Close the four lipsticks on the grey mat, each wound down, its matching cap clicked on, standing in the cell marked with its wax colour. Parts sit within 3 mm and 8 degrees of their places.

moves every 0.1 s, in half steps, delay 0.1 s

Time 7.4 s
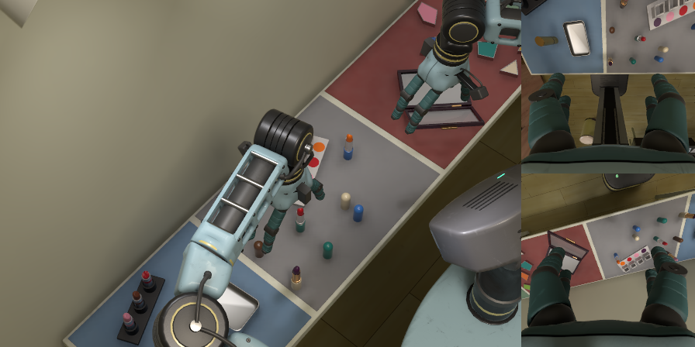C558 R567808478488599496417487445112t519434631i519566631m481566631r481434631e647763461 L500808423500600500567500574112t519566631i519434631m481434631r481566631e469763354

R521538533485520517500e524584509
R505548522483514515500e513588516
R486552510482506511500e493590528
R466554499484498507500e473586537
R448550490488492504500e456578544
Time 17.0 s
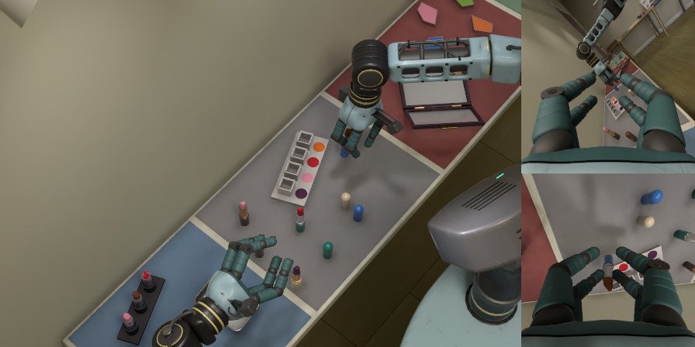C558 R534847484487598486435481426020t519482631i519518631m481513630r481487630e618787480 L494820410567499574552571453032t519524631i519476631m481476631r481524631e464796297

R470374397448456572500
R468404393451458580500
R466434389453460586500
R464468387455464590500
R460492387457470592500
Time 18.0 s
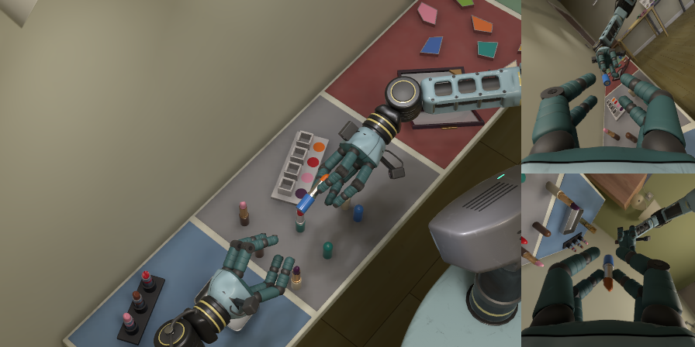C558 R517826439435516426540424448020t519482631i519518631m481513630r481487630e628804475 L496820412567500574552571453032t519524631i519476631m481476631r481524631e463797299

R487506468489502528500e491558484 L560498562e480510563
R495502484e496534488 L554498556
Re498520492 L542500543
L525500523
hold
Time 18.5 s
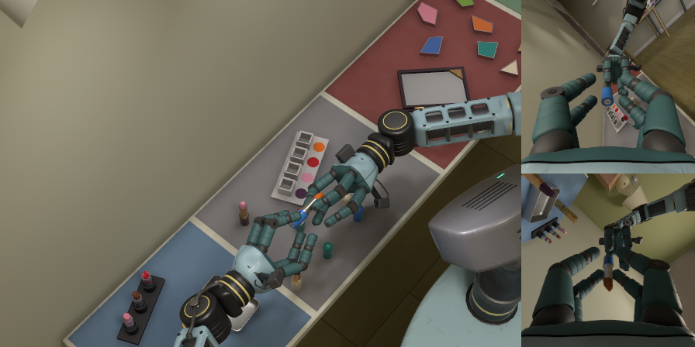C558 R515827433433500426552429453020t519482631i519518631m481513630r481487630e627812472 L506820423567499574552571453032t519524631i519476631m481476631r481524631e460799310

hold
L502498498
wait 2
Lt500494500i500506500m500509501r500492502
Lm500514497r500486497
Lm500514497r500486497
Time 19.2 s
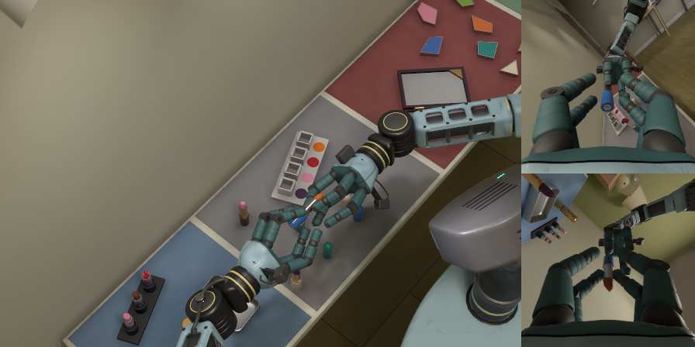C558 R515827433433500426552429453020t519482631i519518631m481513630r481487630e627812472 L507820424567500574552571453027t519521631i519478631m481479631r481521632e460799310

Lm500515495r500484495
Lm500515494r500484494
Lm500516494r500484493
hold
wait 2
R502498498492500492500 L502500498506500508500
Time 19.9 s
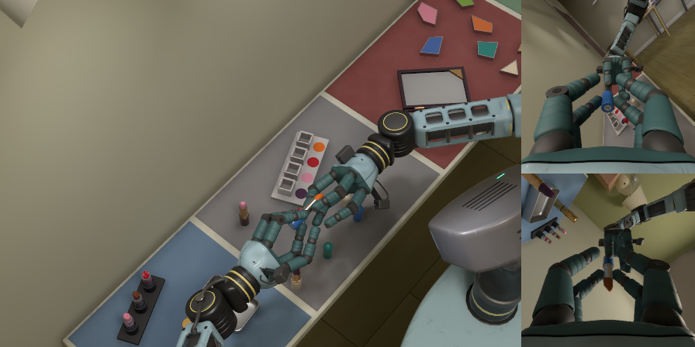C558 R515827433433500426552429453020t519482631i519518631m481513630r481487630e627812472 L507820424567500574552571453020t519518631i519482631m481485630r481515630e460799310

R504496498481500481500e502508496 L502502498517500519500
R506492496465500459500e506514492 L504506496535500541500
R506488494446500440500e508520490 L506512494554500560500
R506482494429500420500e508522488 L506516494573500581500
R506478494417500407500e508522488 L506520494585500595500
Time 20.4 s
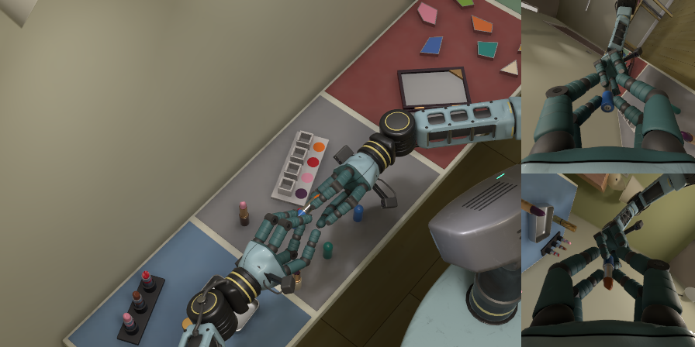C558 R515825433433500426526407476020t519482631i519518631m481513630r481487630e628815471 L507821423567500574527593476020t519518631i519482631m481485630r481514630e461802309

R502476498408500397500e504524488 L502520498592498603500
R500478500404502393500e500526486 L500522500594498605500
R496478504402502393500e494530486 L496520504596500607500
R492480506404502393500e490532486 L492518506596500607500
R490484508404500393500e484528489 L488516508596500607500
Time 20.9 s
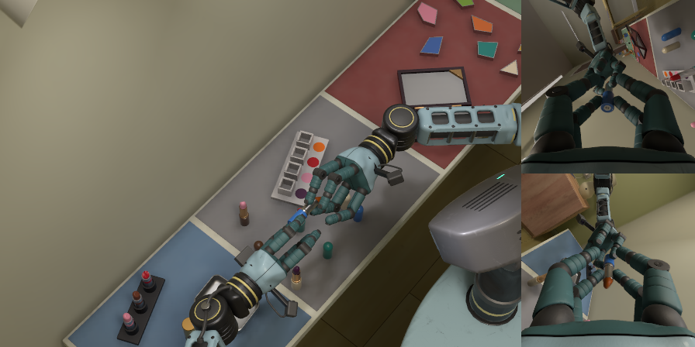C558 R515820433433500426455420540020t519482631i519518631m481513630r481487630e628820468 L507826424567500574456580541020t519518631i519482631m481485631r481514630e463811308

R486488510404500393500e482518497 L486512510596500607500
R486490512402500393500e482508501 L486508512596498607500
R485494515402502391500e480506503 L484504513596498607500
R485500515404502391500e482502505 L484498513596498607500
R484504513404500391500e482504505 L484494513596500607500
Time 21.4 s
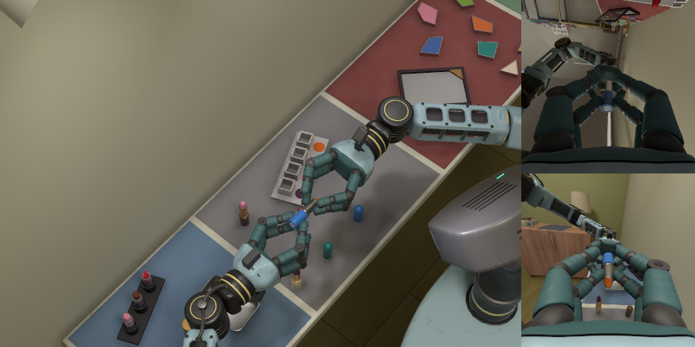C558 R512819436433500426426512567020t519482631i519518631m481513630r481487630e625822468 L504828427567500574426489567020t519518631i519482631m481485631r481514630e467819310

R486508512404500393500e482506503 L486490512596500607500
R488512510404502393500e484510499 L488486510596500607500
R490516508404502393500e488506500 L490482508598498607500
R492520506406502393500e490506498 L492478506598498607500
R496522502406500393500e492506498 L496476502596500607500
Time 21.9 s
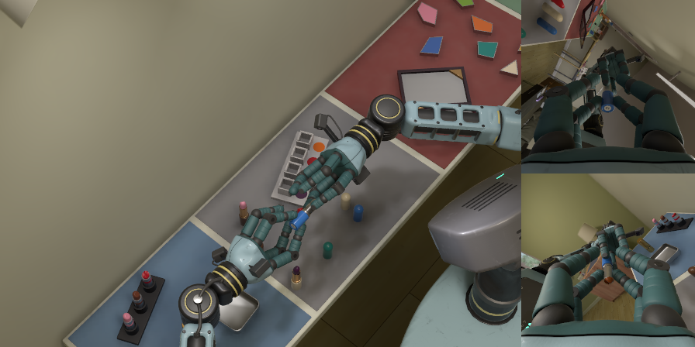C558 R509821438433500426470591527020t519482631i519518631m481513630r481487630e622823468 L501825429567500574470409527020t519518631i519482631m481485631r481514630e470825312

R500522500404500393500e496506496 L500476500596500607500
R504522496404500391500e500506496 L504476496596500607500
R506520494406500393500e504508494 L506478494596500605500
R508518492412500401500e506502498 L508480492589500597500
R510514492423500413500 L510484492579500585500
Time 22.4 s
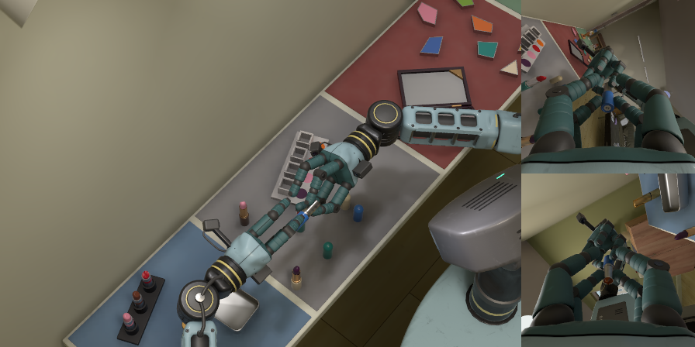C558 R509826438433500426542582462020t519482631i519518631m481513630r481487630e622825467 L501820429567500574542418462020t519518631i519482631m481485631r481514630e474831313

R510510494442500434500 L508490492560500566500
R508504496460500453500 L508492494542500545500
R504502496477500475500 L504496496523500525500
hold
hold
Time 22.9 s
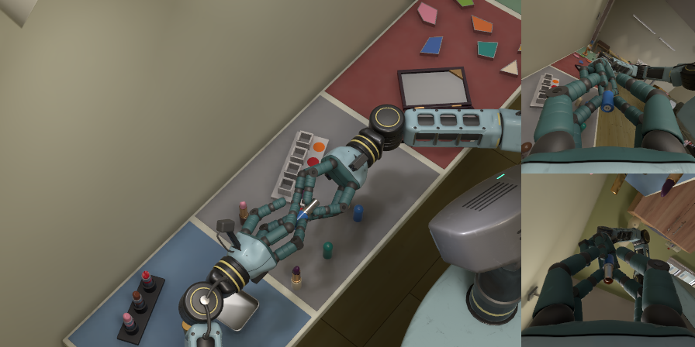C558 R510827437433500426564550442020t519482631i519518631m481513630r481487630e623823468 L502819428567500574564450442020t519518631i519482631m481485631r481514630e477834313

R502498498
hold
hold
Lm500508497r500492497
Lm500500499r500499500
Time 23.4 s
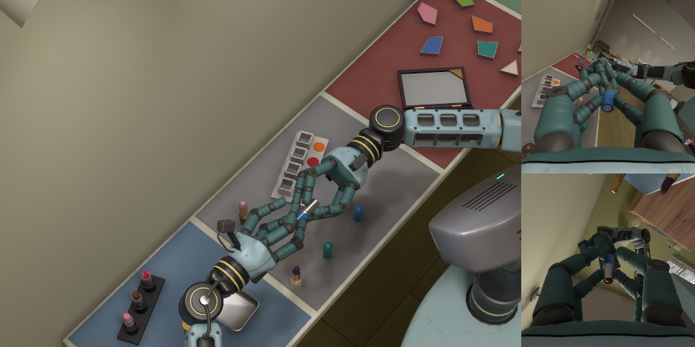C558 R510827437433500426564550442020t519482631i519518631m481513630r481487630e623823468 L502819428567500574564450442020t519518631i519482631m481484631r481514630e477834313

Lt500502500i500498500m500498500r500502500
L500498494t500505500i500495500m500496500r500504500
L491498484t500505500i500495500m500493500r500507500
R500498500502500500500 L477500471t500504500i500496500r500508500
R500496506508500502500 L454500448r500506501
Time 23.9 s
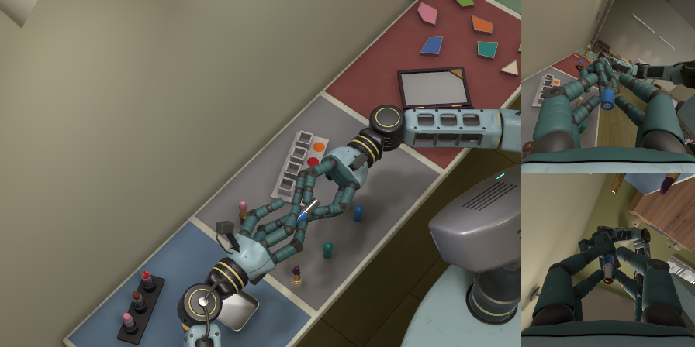C558 R511827437433500426564550442020t519482631i519518631m481513630r481487630e623823468 L501819426567500574564450442029t519523631i519477631m481478631r481521630e477833311

R503492516518500503500 L435500428498500496500
R503484536538498511500 L427500419490500486500i500499500
R502474558559494518500 L429502422477500475500
R501464584583488525500 L442506442460500455500
R500454600601480530500 L459508463446502438500
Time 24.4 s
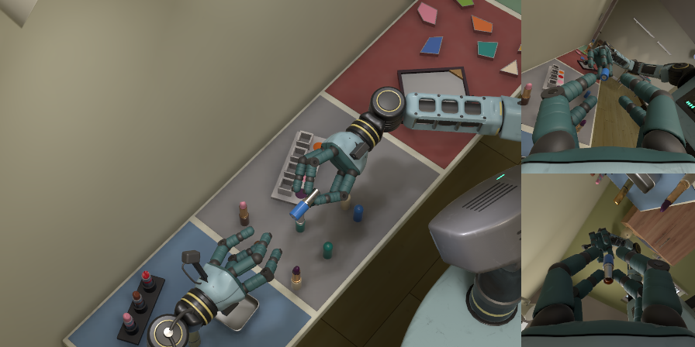C558 R511824446435517426560570463020t519482631i519518631m481513630r481487630e622817472 L487820412567500575557436449031t519524631i519476631m481476631r481524631e477828299

R500450606613468532500 L475512485433502424500
R498452604615458530500 L486514496425502417500
R494464600613448528500 L494516500421500413500
R491480594611440524500 L498518498419500411500e482470497
R491506586607432518500 L502518498419500411500e484470495
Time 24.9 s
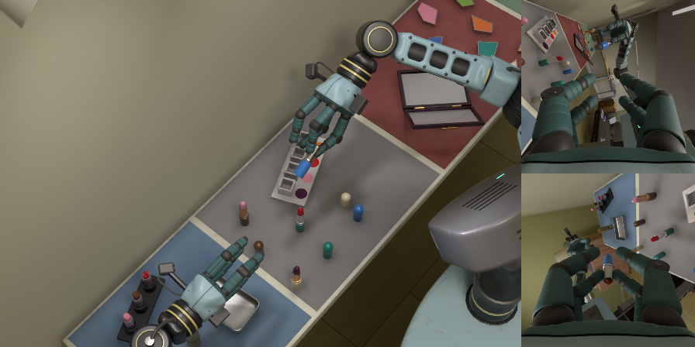C558 R510817468447560440541580544020t519482631i519518631m481513630r481487630e609807478 L483823410567500574506400494031t519524631i519476631m481476631r481524631e473822298

R489528580602424512500 L504518496419500411500
R489550576596416507500 L506516494419500411500
R489564572590408501500 L508516492419500411500
R490576570584402493500 L510514490419500411500
R492584566578398487500e430478488 L514512488421500411500
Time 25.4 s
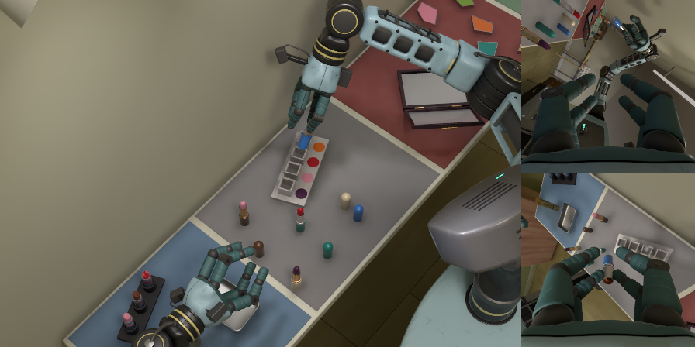C558 R508828485472590467491531595020t519482631i519518631m481513630r481487630e593800478 L484826409567500574447430548031t519524631i519476631m481476631r481524631e471817296

R494590564569400482500e433482486 L516508487421500411500
R496594558559406478500e441488484 L516506487421500411500
R498590548545424478500e451504482 L514502488427500419500
R499580534531444481500e459508483 L514500488435500428500
R501562518518466487500 L510498492452500446500
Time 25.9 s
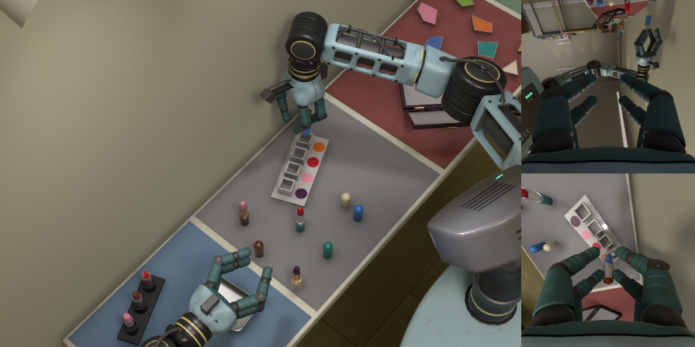C558 R508846498497600496438502578020t519482631i519518631m481513630r481487630e582798475 L487828407567500575426504567031t519524631i519476631m481476631r481524631e470812293

R502542506510482494500 L508498494467502463500
R502522502 L506498496481502481500
hold
R502504498
hold
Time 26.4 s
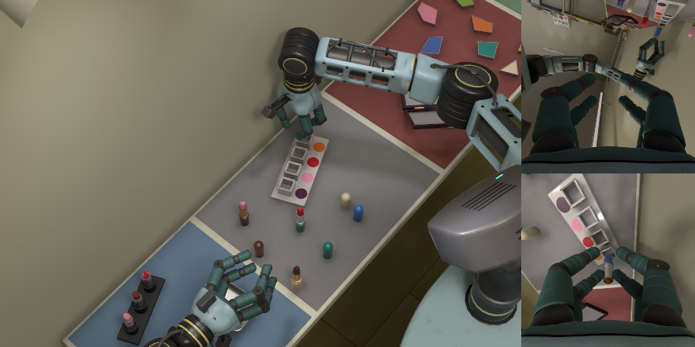C558 R508852499501600500432500573020t519482631i519518631m481513630r481487630e580800475 L488828406567500574428526565031t519524631i519476631m481476631r481524631e470810293

R502500498
hold
R502500500
R500504498
R500512498
R500522498
R502528498
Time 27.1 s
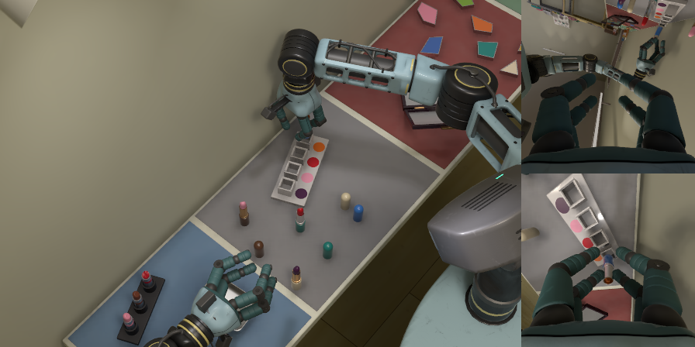C558 R507853499501600500432500573020t519482631i519518631m481513630r481487630e580800474 L487828406567500574428526565031t519524631i519476631m481476631r481524631e470810293

R502532498
R502530498
R500522498
R500514498
hold
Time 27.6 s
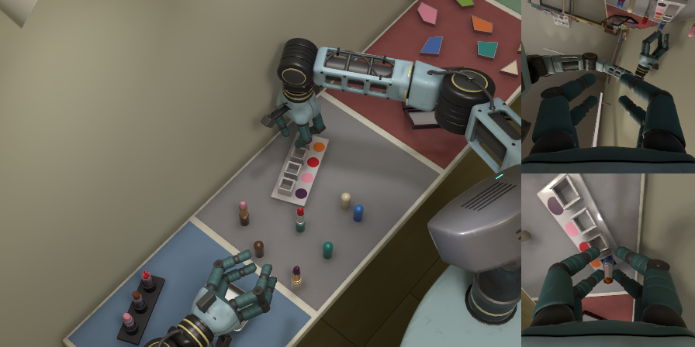C558 R507859499501600500432500573020t519482631i519518631m481513630r481487630e579803474 L487828406567500574428526565031t519524631i519476631m481476631r481524631e470810293

hold
hold
hold
Rm500492497r500508497 L504498498496500494500
Rm500501500r500499500 L504498498490500488500
Rt500498500i500502500m500502500r500498500 L506498496479500475500
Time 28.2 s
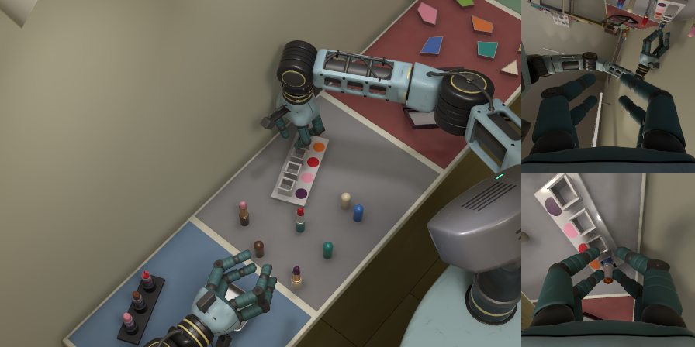C558 R507860499501600500432500573020t519482631i519518631m481513630r481487630e579803474 L488828406567500574429528564031t519524631i519476631m481476631r481524631e470810293

Rt500495500i500505500m500504500r500496500 L508496494467500463500
R504490500t500496500i500504500 L510494494454500450500
R504478498m500503500 L510492492446500442500
R508454492500496502500m500504500r500496500 L510490492442500436500
R513438482500490500500m500504501r500496501 L510488492442500432500
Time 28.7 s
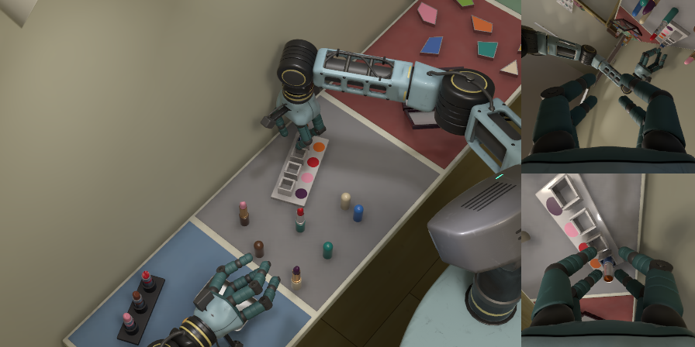C558 R507858499500600500432500573028t519478631i519522631m481518631r481483630e580802474 L489827405567500574444565551031t519524631i519476631m481476631r481524631e469807292

R527438457500476500500r500496501 L508486494440500432500
R544450432500460500500 L508484496440500432500
R563470404498442500500r500498500 L506484496440500432500
R580486381498430500500m500501500e583504519 L506484498440500432500
R589496367498420498500e585502515 L504484498440500432500
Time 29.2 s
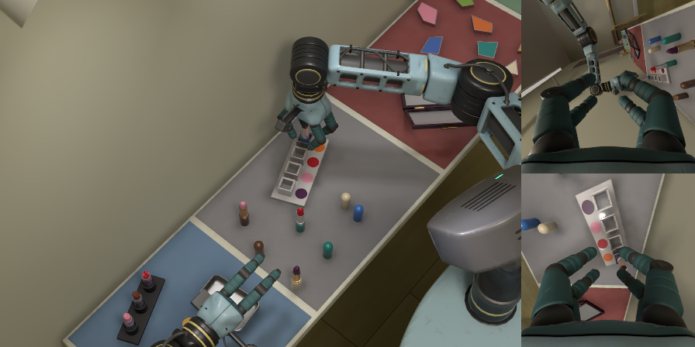C558 R514848487499600501416499554029t519477631i519522631m481521631r481479631e593801478 L490824404567500574485598513031t519524631i519476631m481476631r481524631e469804290

R595504361498416498500 L502484500440502432500
R591514367498420498500 L498486502440500432500
R584526379498426496500 L498486502440500432500
R567540406498442496500 L498486504446500438500
R550546430496458496500 L498488502452500446500
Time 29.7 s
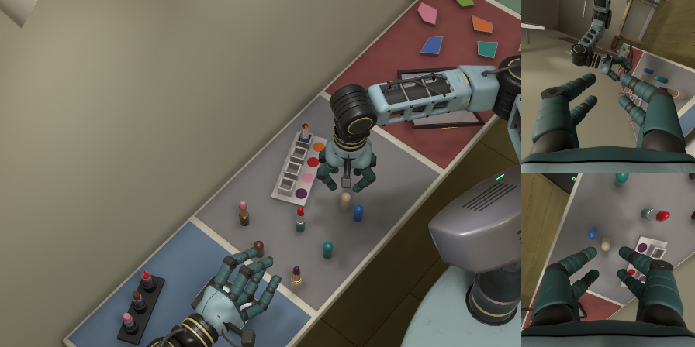C558 R532850460499600501400499502029t519477631i519522631m481522631r481478631e607802479 L490821404567500574533590470031t519524631i519476631m481476631r481524631e468802291

R529540459496474498500 L498492502465500459500
R515530479 L498494502475500473500
R508518492
L500498500494500494500
hold
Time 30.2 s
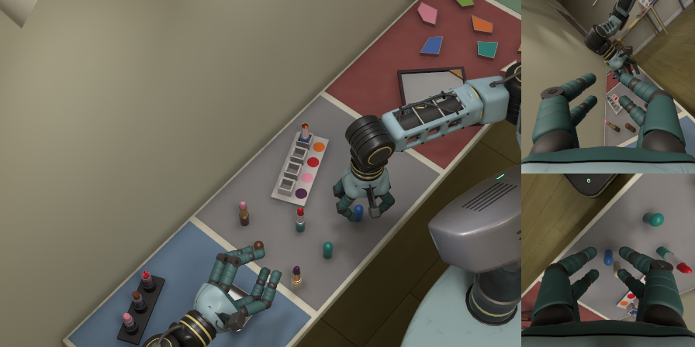C558 R537857453500600500401500486029t519477631i519522631m481522631r481478631e609805478 L489820405567500574552571453031t519524631i519476631m481476631r481524631e468801291

hold
hold
R500506500
R500514500
R500530500
R502540498
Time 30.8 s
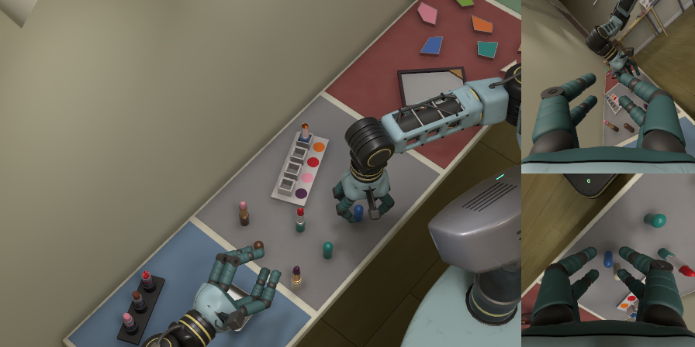C558 R536859453500600500401500486029t519477631i519522631m481522631r481478631e609805478 L489820405567500574552571453031t519524631i519476631m481476631r481524631e468801291

R502540498
R502530498
R502518500
hold
hold
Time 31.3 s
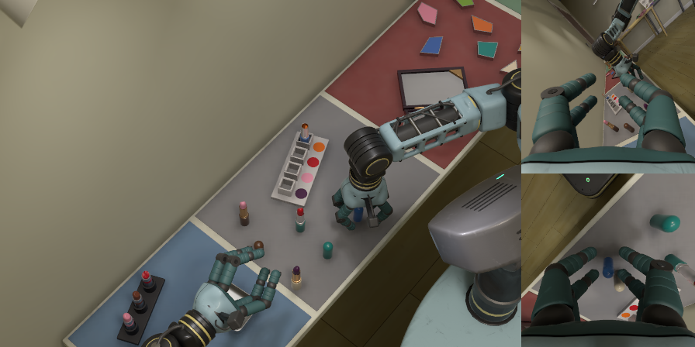C558 R536865453500600500401500486029t519477631i519522631m481522631r481478631e609808478 L489820405567500574552571453031t519524631i519476631m481476631r481524631e468801291

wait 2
Rt500504500i500496500m500489499r500511500
Rm500485496r500514497
Rm500485496r500514497
Rm500485495r500515495
Rm500484493r500516493
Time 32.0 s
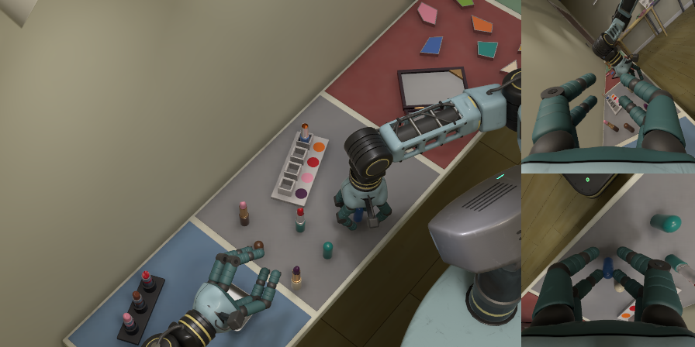C558 R536865453500600500401500486022t519481631i519519631m481513630r481486631e609808478 L489820405567500574552571453031t519524631i519476631m481476631r481524631e468801291

hold
hold
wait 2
R502486500
R502468500
R500436502502502500500
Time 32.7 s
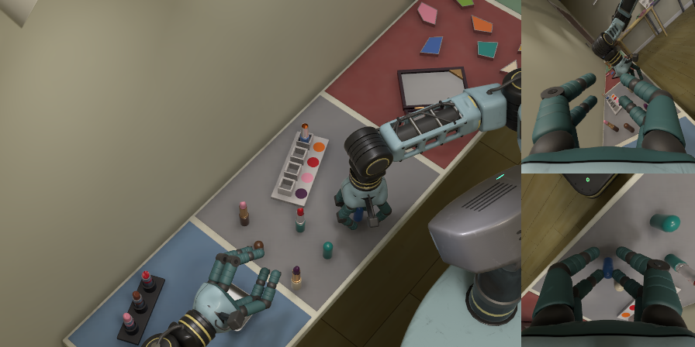C558 R536863453500600500401500486021t519481631i519518631m481513630r481487630e609807478 L489820405567500574552571453031t519524631i519476631m481476631r481524631e468801291

R496408506502506500500e490464510
R483392523504516500500
R465394543506530500500
R443418574510550500500
R423444601516568499500
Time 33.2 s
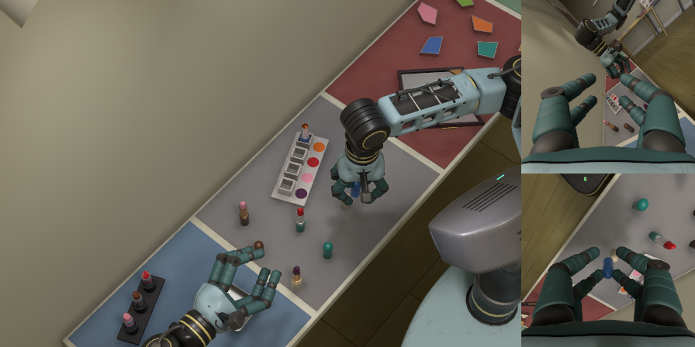C558 R531844460500600503400500502021t519481631i519518631m481513630r481487630e604800480 L489820405567500574552571453031t519524631i519476631m481476631r481524631e468801291

R410472619518580497500
R402490630520586495500
R403500632520584493500
R410506625518578493500e379478464
R428516603516564493500e395480460
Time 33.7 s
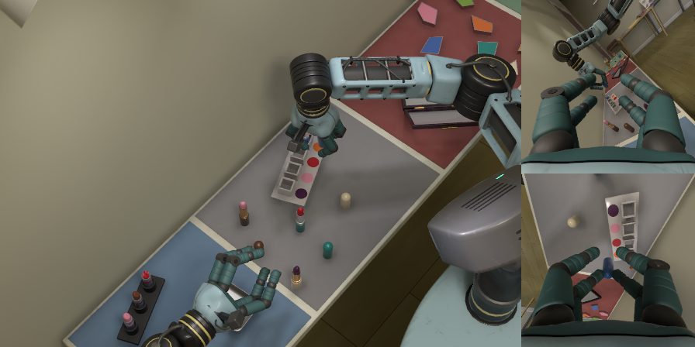C558 R512841486510599511417502556021t519481631i519518631m481513630r481487630e582797476 L489820405567500574552571453031t519524631i519476631m481476631r481524631e468801291

R449524578514548496500
R470528547510528498500
R487524524
R496516510
hold
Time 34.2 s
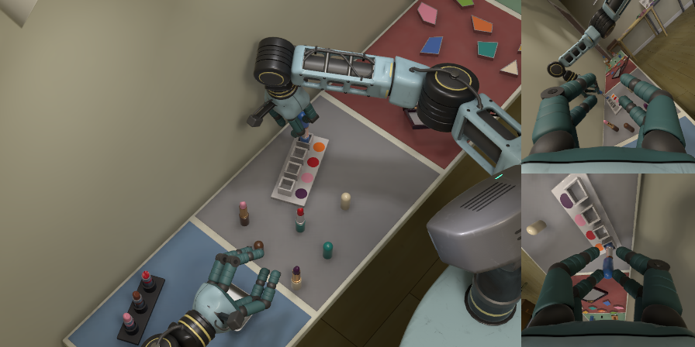C558 R505845497516598514432501573021t519481631i519518631m481513630r481487630e571796471 L489820405567500574552571453031t519524631i519476631m481476631r481524631e468801291

hold
hold
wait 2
R504504500
R504508500
R504510500
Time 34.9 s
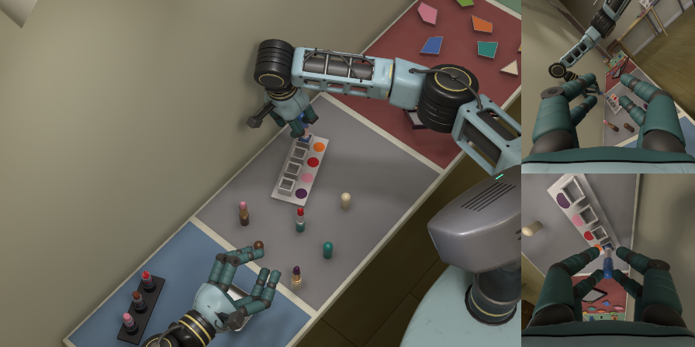C558 R505846497515598514432500573021t519481631i519518631m481513630r481487630e571796471 L489820405567500574552571453031t519524631i519476631m481476631r481524631e468801291

R504510502
R506506504498502502500
R508502504496502506500
R512502508488500514500
R514506510481500521500
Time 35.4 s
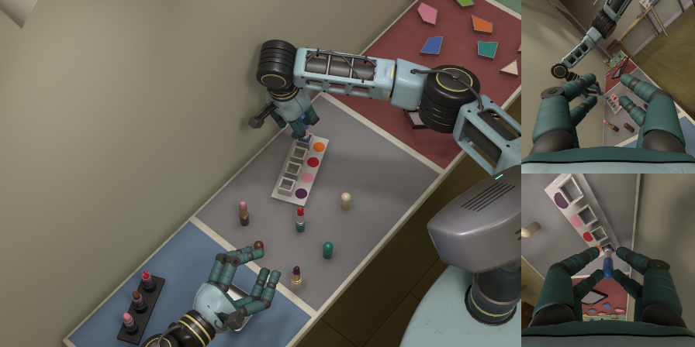C558 R505848497512599512432500573021t519481631i519518631m481513630r481487630e573797472 L489820405567500574552571453031t519524631i519476631m481476631r481524631e468801291

R514516510479500521500
R510524508483500519500
R506530504488500512500
R504532500
R502528498
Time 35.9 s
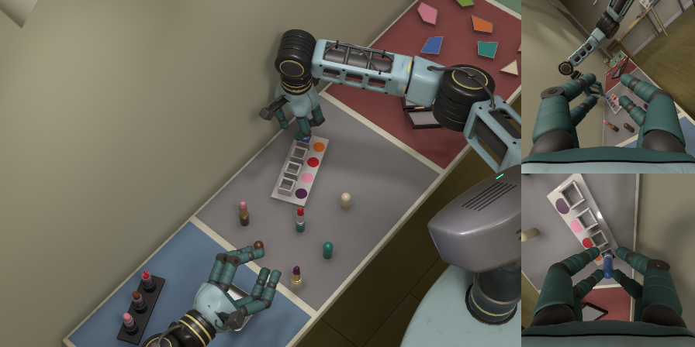C558 R507853499501600500432500573021t519481631i519518631m481513630r481487630e579801474 L489820405567500574552571453031t519524631i519476631m481476631r481524631e468801291

R502526498
R502522498
R502524498
R502526500
R502528502
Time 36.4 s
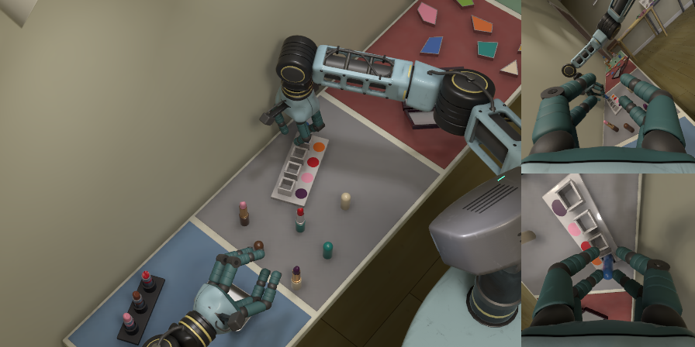C558 R506856498501600501432500573021t519481631i519518631m481513629r481486630e579802473 L489820404567500574552571453031t519524631i519476631m481476631r481524631e468801291

hold
L502500504
hold
hold
R504518502
R504512502
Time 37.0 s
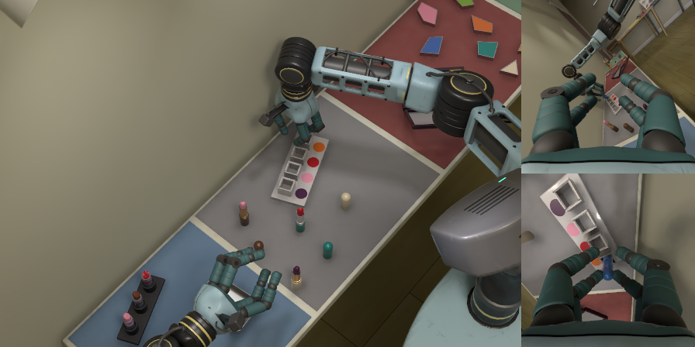C558 R506856498501600502432500573021t519481631i519518631m481513629r481486629e578802473 L489820404567500574552571453031t519524631i519476631m481476631r481524631e467801291

R504502502
R504492500
R504488500
R504486498
hold
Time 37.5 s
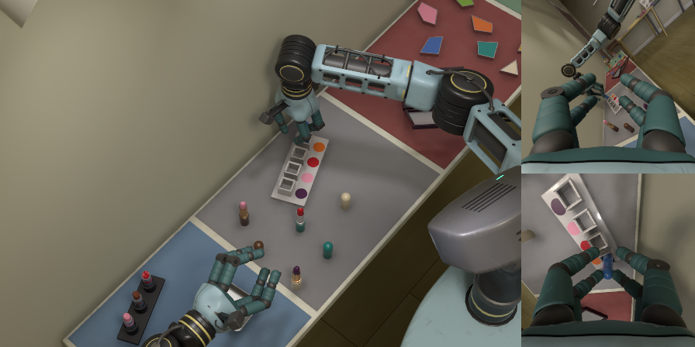C558 R507855499501600501432500573021t519481631i519518631m481513630r481486630e579802474 L489820405567500574552571452031t519524631i519476631m481476631r481524631e468801291

R502490498
hold
hold
hold
hold
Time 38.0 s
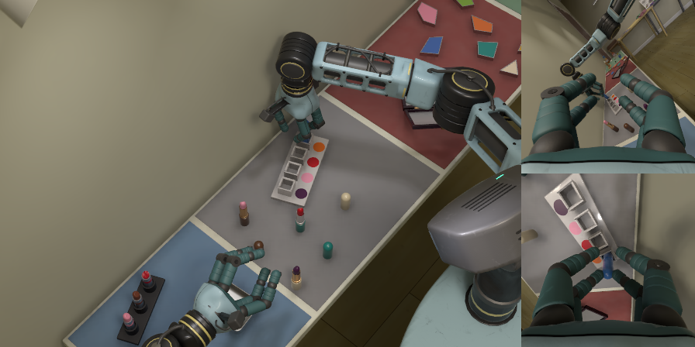C558 R506854499501600500432500573021t519481631i519518631m481513630r481486630e579802474 L489820405567500574552571453031t519524631i519476631m481476631r481524631e468801291

R504502498
R504504498
R504508500
R502508500
hold
hold
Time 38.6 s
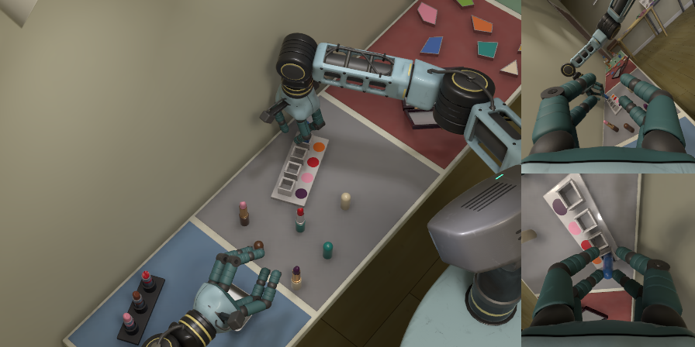C558 R507855499501600500432500573021t519481631i519518631m481513630r481486630e579802474 L489820405567500574552571453031t519524631i519476631m481476631r481524631e468801291

hold
Rm500489496r500512496
R502498498m500496499r500504499
R504484494500496500500t500499500i500501500m500501500r500499500
R504470486500490500500t500496500i500504500m500503500r500497500
R505458464500470500500m500504500r500496500e510484508
R506456434500446500500e518486509
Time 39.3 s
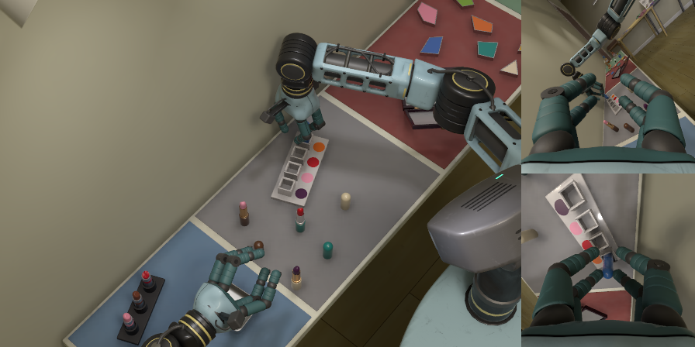C558 R507852497501600500429500571025t519479631i519520631m481515630r481484630e580801474 L489820405567500574552571453031t519524631i519476631m481476631r481524631e468801291

R508468398500414500500m500504500r500496500e524490511
R511484370500390500500m500504501r500496501
R515494353498372500500m500504501
R517498349498364498500
R517500353498366498500
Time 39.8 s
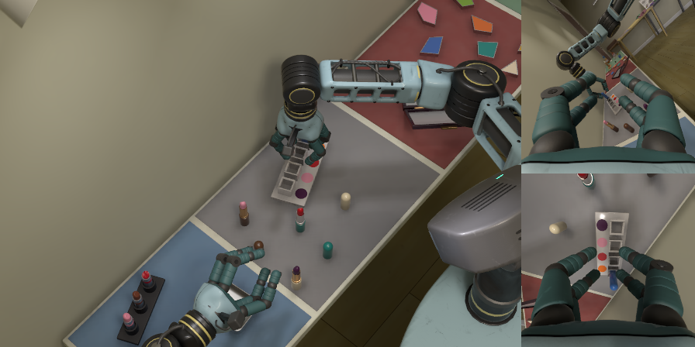C558 R508847474500600502401499510029t519478631i519522631m481520631r481479631e585801476 L489820405567500574552571453031t519524631i519476631m481476631r481524631e468801291

R515502365498374498500r500499500
R512504390496394498500m500501500
R509506418496420498500
R506508450498450498500
R503508474498474500500
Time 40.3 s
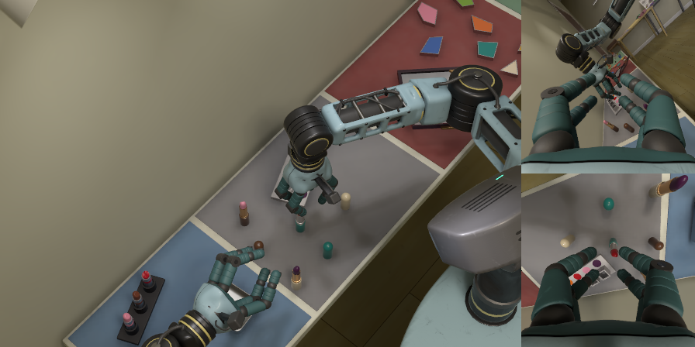C558 R510848451500600501422500438029t519478631i519522631m481522631r481478631e582803475 L489820405567500574552571453031t519524631i519476631m481476631r481524631e468801291

hold
hold
hold
hold
R504510500
R504526500
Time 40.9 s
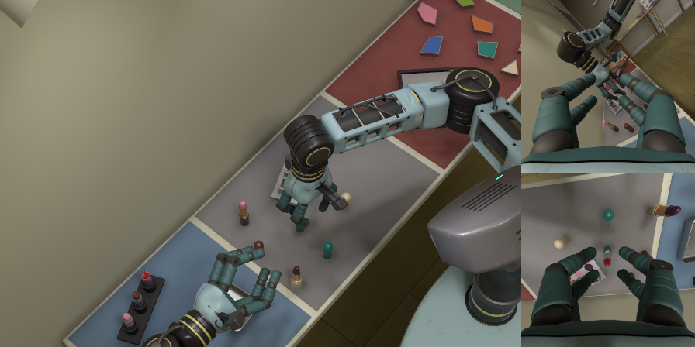C558 R510849449500600500427500432029t519478631i519522631m481522631r481478631e582803475 L489820405567500574552571453031t519524631i519476631m481476631r481524631e468801291

R504548500e502510498
R502564502e502518496
R502562502
R502550500
R502530498
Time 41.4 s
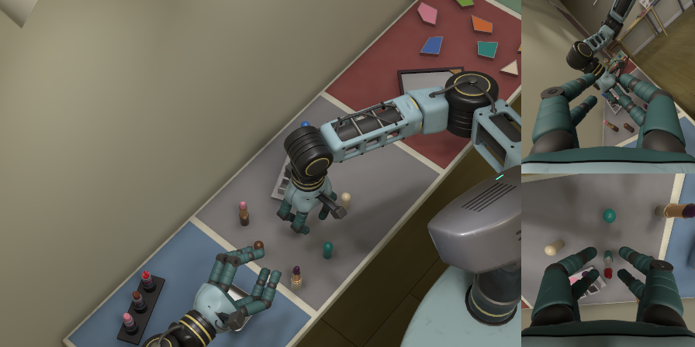C558 R510860449500600500427500432029t519478631i519522631m481522631r481478631e583807474 L489820405567500574552571453031t519524631i519476631m481476631r481524631e468801291

hold
hold
hold
hold
Rt500504500i500496500m500489499r500511499
Rm500486497r500515497
